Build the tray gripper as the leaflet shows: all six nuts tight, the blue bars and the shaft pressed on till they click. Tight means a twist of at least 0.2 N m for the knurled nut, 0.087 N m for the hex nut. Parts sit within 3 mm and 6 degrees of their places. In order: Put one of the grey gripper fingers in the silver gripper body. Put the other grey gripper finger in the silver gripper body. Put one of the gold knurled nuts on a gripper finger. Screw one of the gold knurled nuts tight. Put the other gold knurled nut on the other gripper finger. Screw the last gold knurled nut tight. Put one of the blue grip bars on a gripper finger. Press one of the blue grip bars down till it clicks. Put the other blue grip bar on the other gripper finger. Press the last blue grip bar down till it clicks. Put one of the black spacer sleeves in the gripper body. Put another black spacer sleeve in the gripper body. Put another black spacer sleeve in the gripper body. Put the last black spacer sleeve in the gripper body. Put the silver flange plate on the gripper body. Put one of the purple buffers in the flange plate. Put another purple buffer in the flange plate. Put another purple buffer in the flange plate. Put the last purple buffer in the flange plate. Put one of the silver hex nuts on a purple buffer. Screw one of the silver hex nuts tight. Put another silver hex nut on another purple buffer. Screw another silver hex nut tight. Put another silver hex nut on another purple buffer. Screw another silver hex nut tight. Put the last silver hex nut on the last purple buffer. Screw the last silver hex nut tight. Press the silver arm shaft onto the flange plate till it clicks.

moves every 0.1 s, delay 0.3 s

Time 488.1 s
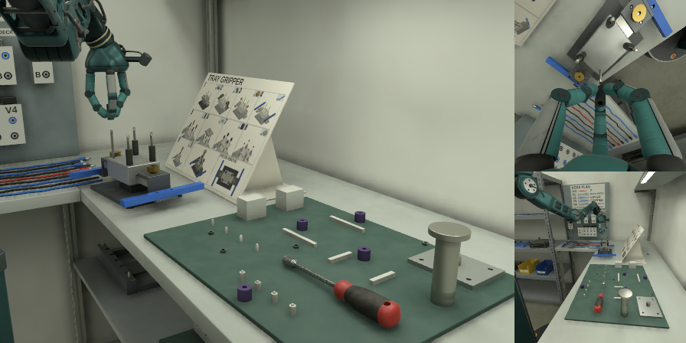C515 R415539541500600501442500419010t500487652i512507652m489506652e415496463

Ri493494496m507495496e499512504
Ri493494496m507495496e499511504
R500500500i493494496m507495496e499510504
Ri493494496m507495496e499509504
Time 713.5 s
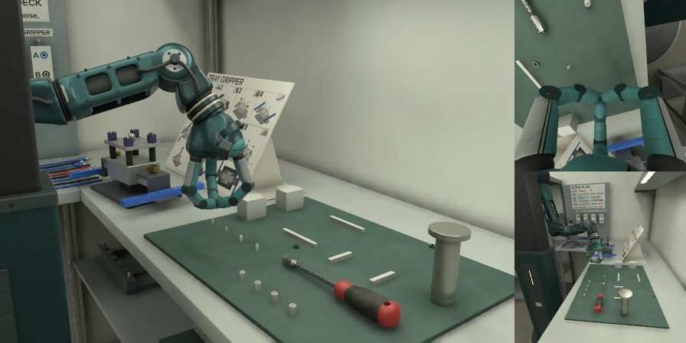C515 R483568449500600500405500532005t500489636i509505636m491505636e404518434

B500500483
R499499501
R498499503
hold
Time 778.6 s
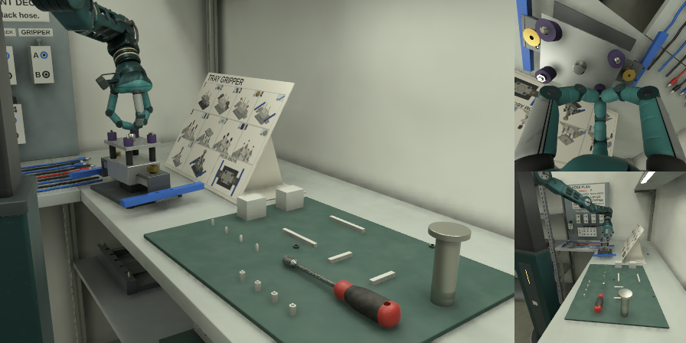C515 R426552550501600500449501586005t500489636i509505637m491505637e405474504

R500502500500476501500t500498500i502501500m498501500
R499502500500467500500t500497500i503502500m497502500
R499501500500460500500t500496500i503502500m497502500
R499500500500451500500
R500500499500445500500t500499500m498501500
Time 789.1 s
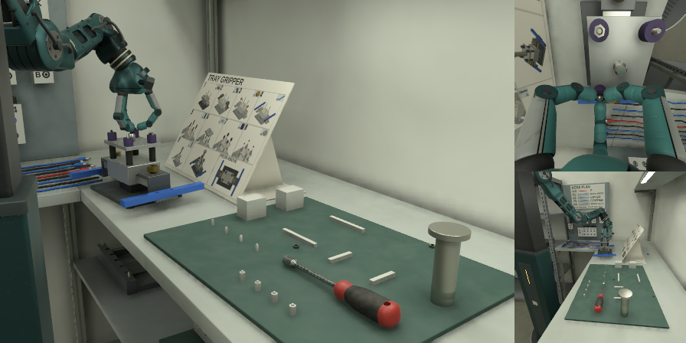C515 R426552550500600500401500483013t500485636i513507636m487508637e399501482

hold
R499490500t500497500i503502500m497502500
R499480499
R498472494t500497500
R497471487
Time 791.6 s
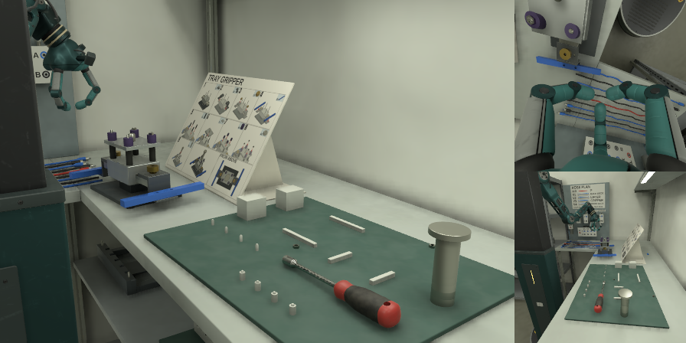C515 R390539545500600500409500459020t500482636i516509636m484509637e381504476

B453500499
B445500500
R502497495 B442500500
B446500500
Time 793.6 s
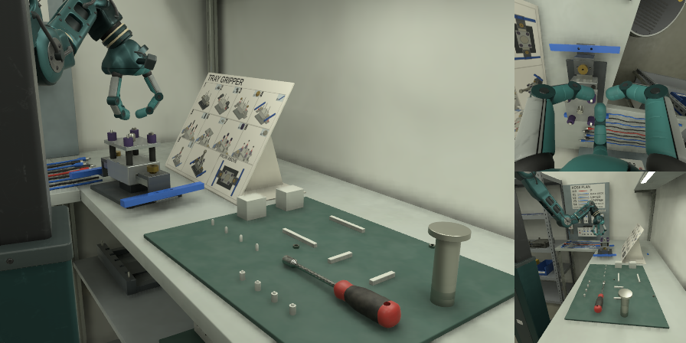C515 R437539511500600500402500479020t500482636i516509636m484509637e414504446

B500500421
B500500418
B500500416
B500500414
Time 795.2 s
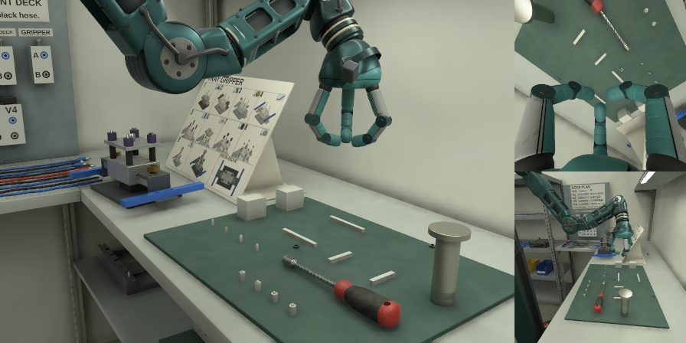C515 R537539439500600500426500567020t500482636i516509636m484509637e470504420

B500500439
B500500445
B500500451
R500500501 B500500457
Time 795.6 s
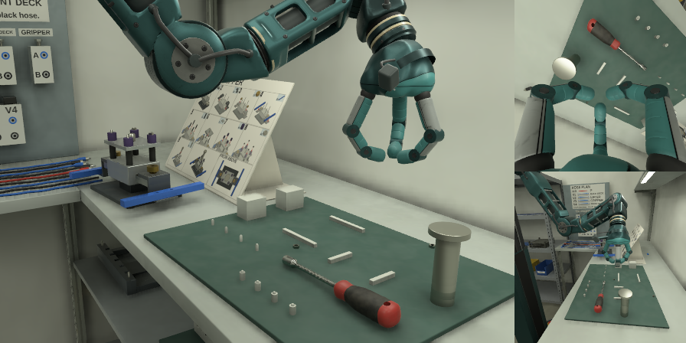C515 R547539413500600500441500581020t500482636i516509636m484509637e478504408

B500500463
B500500470
R500499501 B500500477
B500500485
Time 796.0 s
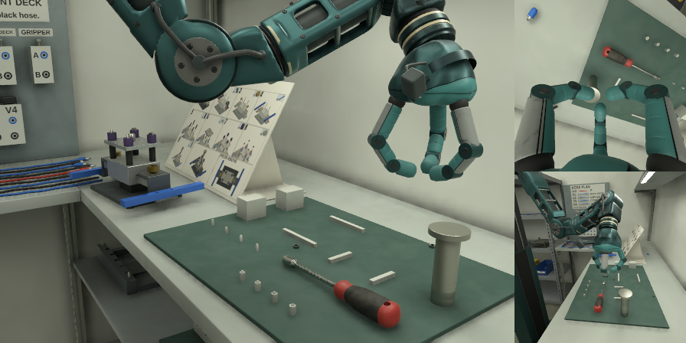C515 R550539394500600500453500588020t500482636i516509636m484509637e481504399

B500500492
R499500501
hold
hold
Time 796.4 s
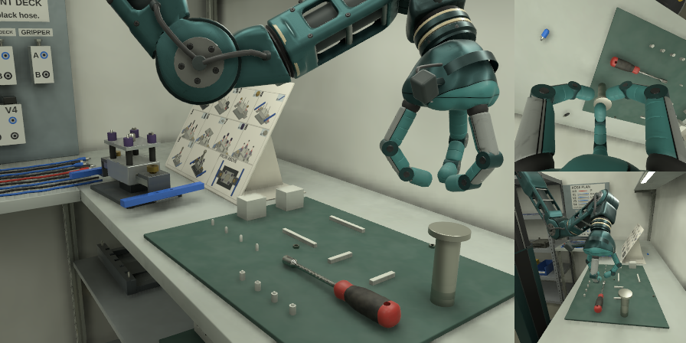C515 R551539385500600500460500592020t500482636i516509636m484509637e483504394

hold
R505501503500506500500
R511502506500512500500
R515503509500517500500
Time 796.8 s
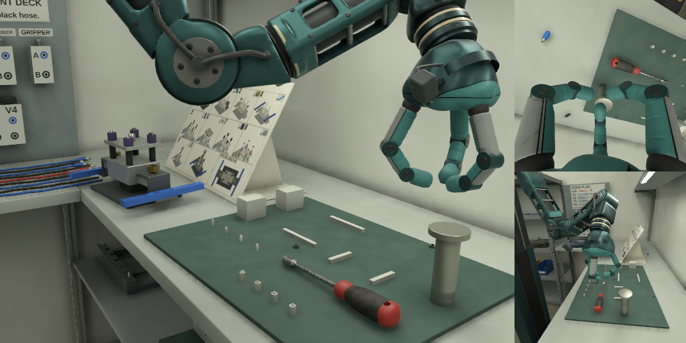C515 R551539384500600500460500592020t500482636i516509636m484509637e483504394

R517504511500519500500
R519504512501519500500
R520504512501519500500
R519504512501520499500
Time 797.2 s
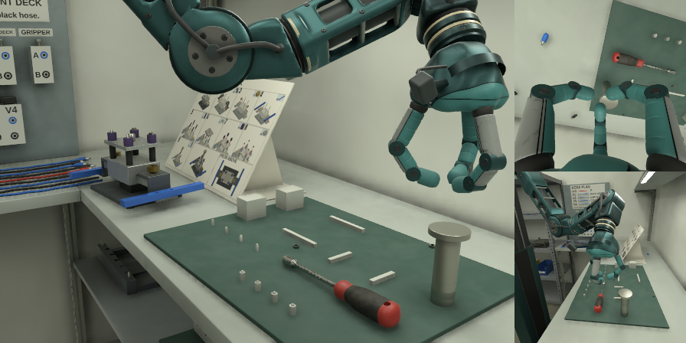C515 R555540386500600500474500597020t500482636i516509636m484509637e487501395

R519504512502520498500
R518504512502519496500
R516504511503519494500
R513503510503519494500
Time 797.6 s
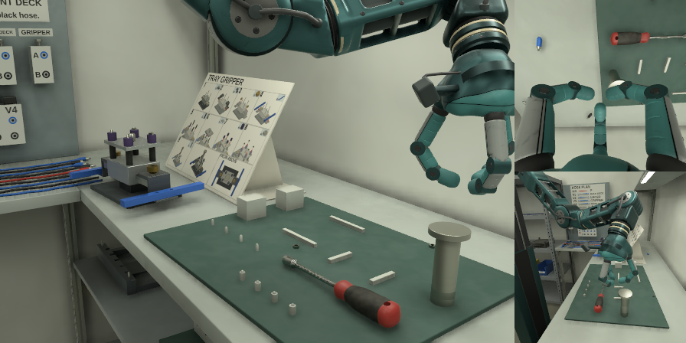C515 R563541391500600501502499600020t500482636i516509636m484509637e498490398

R512502510503518494500
R510501510503518494500
R509501510503518493500
R508501509504519493500
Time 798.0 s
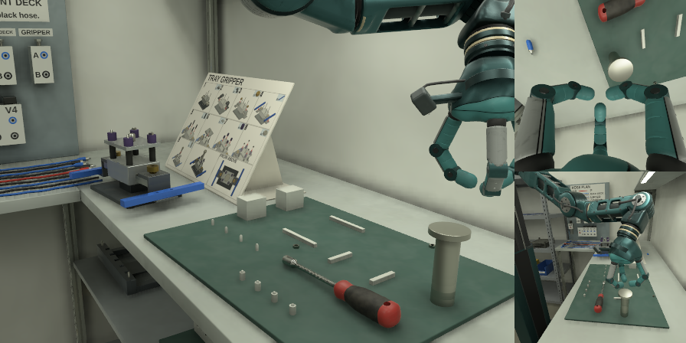C515 R570543396507600503529495596020t500482636i516509636m484509637e505479400

R507501509504519494500
R506501509505518494500
R506501510505518494500
R504501510506518495500
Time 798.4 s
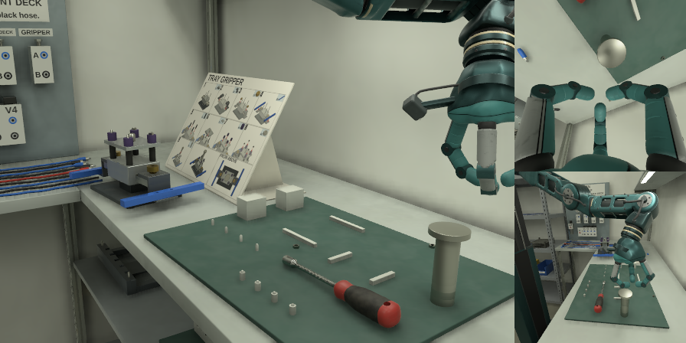C515 R574544400518598504552487584020t500482636i516509636m484509637e509474401

R504500510506518496500
R503501509506518497500
R503500509507519497500
R502500510507519497500
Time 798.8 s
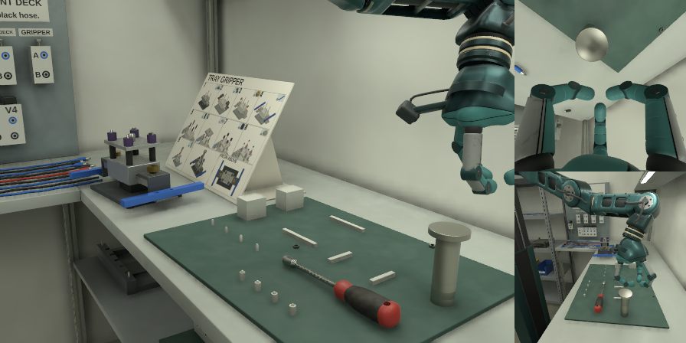C515 R577544404527596505571476566020t500482636i516509636m484509637e510472402

R501501510507518498500
R500500510507518499500
R500500509507518500500
R499500509507518501500
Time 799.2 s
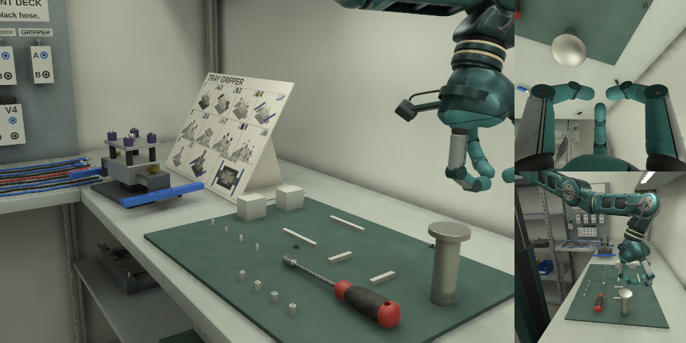C515 R578544408533594505585468542020t500482636i516509636m484509637e510471401

R499499510507518501500
R498500510507519502500
R497500509507519502500
R497500509507518503500
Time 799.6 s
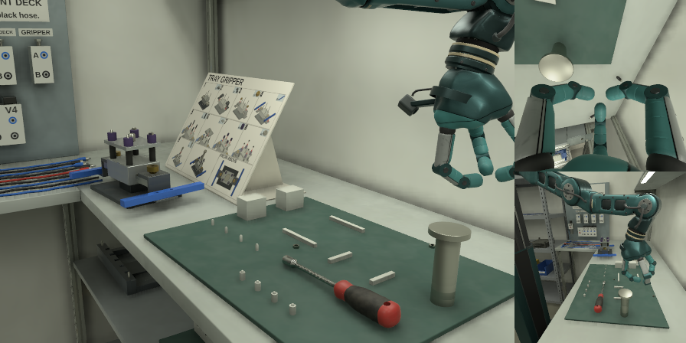C515 R578544412535593505592464516020t500482636i516509636m484509637e510470401

R495501509507518504500
R496499509506518504500
R495501508505518505500
R495500509505518505500
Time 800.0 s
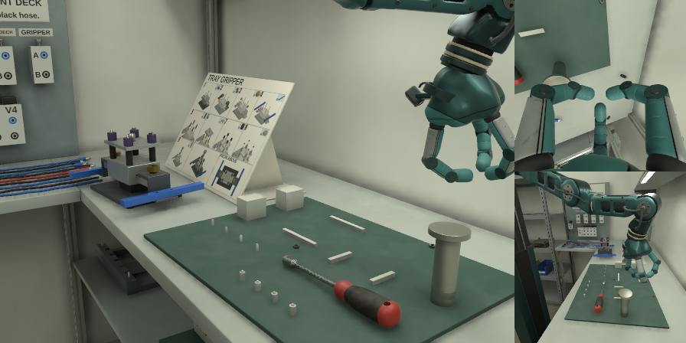C515 R577545416534594505594467487020t500482636i516509636m484509637e510471401

R495499509505519505500
R493500508504519506500
R494500508503518506500
R494500508503518506500
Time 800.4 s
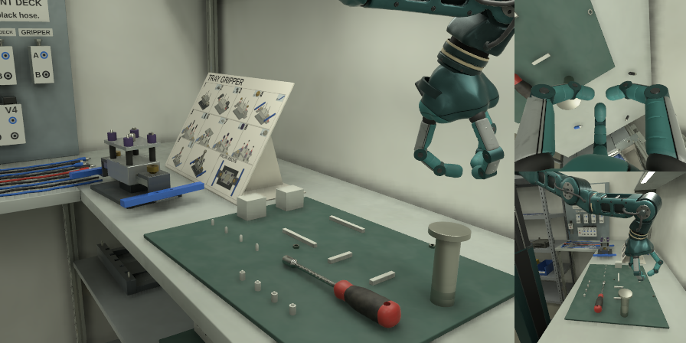C515 R575544420529596504588475461020t500482636i516509636m484509637e510470400

R494500508502519506500
R494500508502519506500
R493501508501518506500
R494501508501518506500
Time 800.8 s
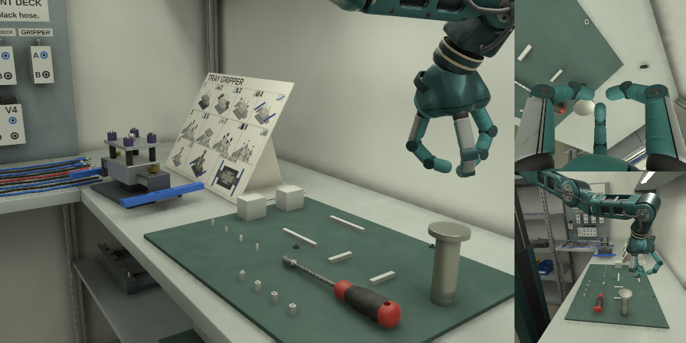C515 R572544423521598502576485437020t500482636i516509636m484509637e510472401

R495500509501519506500
R495500509501519505500
R495501509500520504500
R495502509500520503500
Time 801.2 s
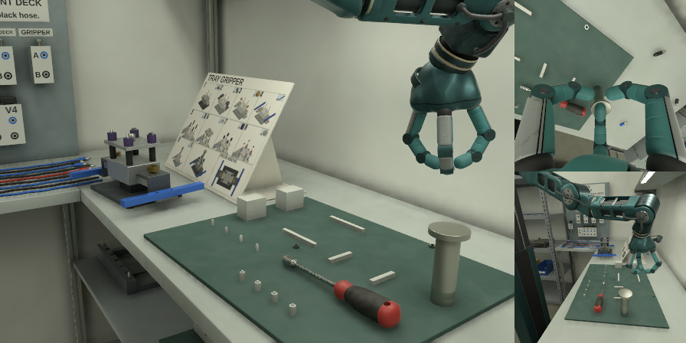C515 R569545426512599499557492419020t500482636i516509636m484509637e508474401

R495500509500519503500
R495501509500519503500
R495501510500520502500
R496501510500520501500
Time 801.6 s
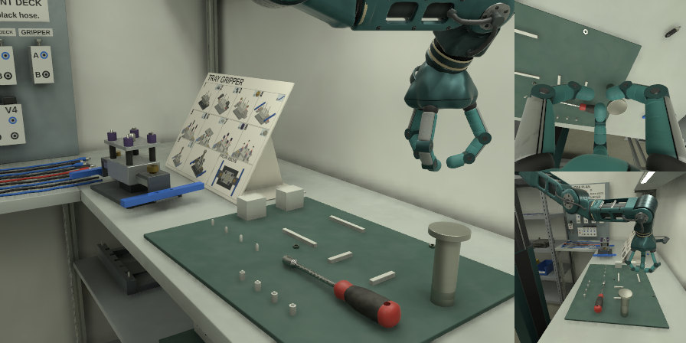C515 R567545430505600497533495406020t500482636i516509636m484509637e506479403

R495501510500520501500
R495502511500520500500
R496503511501520500500
R496503512501519500500
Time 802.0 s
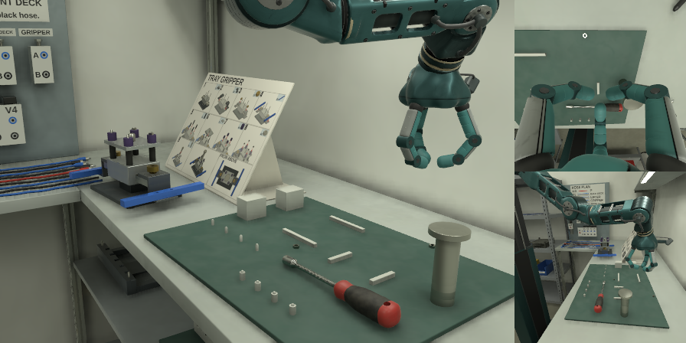C515 R565545434501600496505496400020t500482636i516509636m484509637e501485404

R497504512501519500500
R497505512502520499500
R498508512502520499500
R498515512502519499500
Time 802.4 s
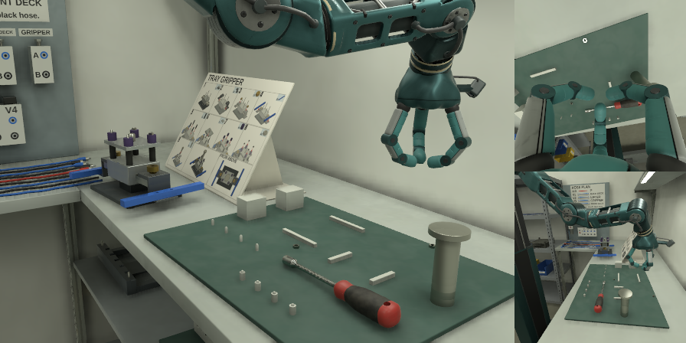C515 R563546439499600497477497403020t500482636i516509636m484509637e496490406

R499524511501517499500
R498536507500511499500
R499543503500505499500
R500539500
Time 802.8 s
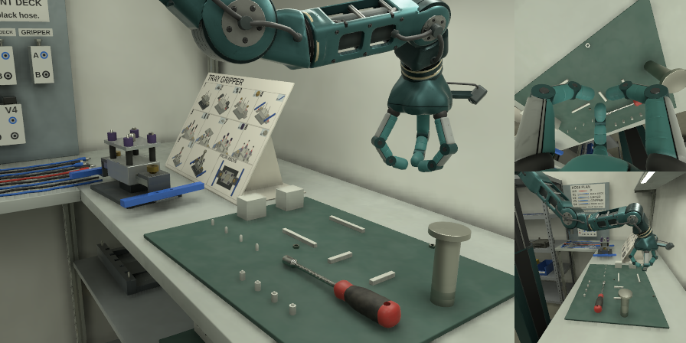C515 R563550444499600500450499413020t500482636i516509636m484509637e492494408

R501529500
R500516499
hold
hold
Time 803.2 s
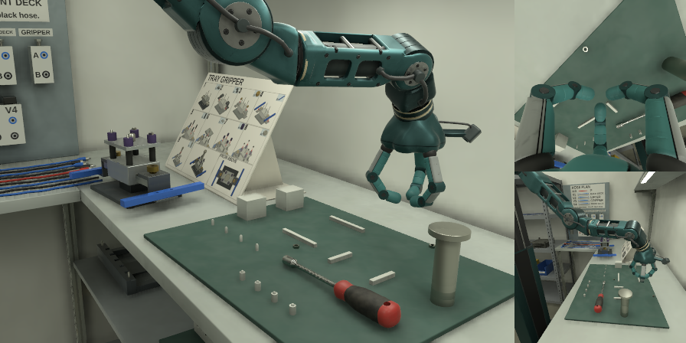C515 R562566446499600500441499419020t500482636i516509636m484509637e491494409

hold
hold
hold
R501500500
